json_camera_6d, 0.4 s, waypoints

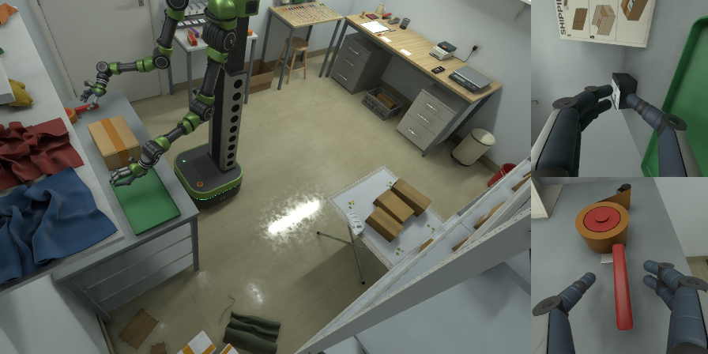R -1083 -442 1771, -70 69 16, -59 -70 40, 67, tips 0 -43 145, 12 41 147, -12 41 147. L -714 27 1397, -81 53 -26, 4 49 87, 19, tips 0 19 146, 12 -17 146, -12 -18 147. Base. Camera 1333, 16 -61 -77
{"right": {"position": [-1.083, -0.442, 1.771], "rotation": [-0.391, -0.190, -0.901, -0.592, -0.698, 0.404], "gripper": 0.067, "thumb": [0.000, -0.043, 0.145], "index": [0.012, 0.041, 0.147], "middle": [-0.012, 0.041, 0.147]}, "left": {"position": [-0.714, 0.027, 1.397], "rotation": [-0.589, -0.691, 0.420, 0.045, 0.490, 0.870], "gripper": 0.019, "thumb": [0.000, 0.019, 0.146], "index": [0.012, -0.017, 0.146], "middle": [-0.012, -0.018, 0.147]}, "base": [0.000, 0.000, 0.000]}

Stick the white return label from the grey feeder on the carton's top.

{"right": {"position": [-1.020, -0.511, 1.683], "rotation": [-0.464, -0.021, -0.886, -0.568, -0.760, 0.316], "gripper": 0.126, "thumb": [0.000, -0.073, 0.146], "index": [0.012, 0.074, 0.147], "middle": [-0.012, 0.073, 0.147]}, "left": {"position": [-0.714, 0.027, 1.397], "rotation": [-0.589, -0.691, 0.419, 0.045, 0.490, 0.871], "gripper": 0.020, "thumb": [0.000, 0.019, 0.146], "index": [0.012, -0.018, 0.146], "middle": [-0.012, -0.018, 0.147]}, "base": [0.000, 0.000, 0.000]}
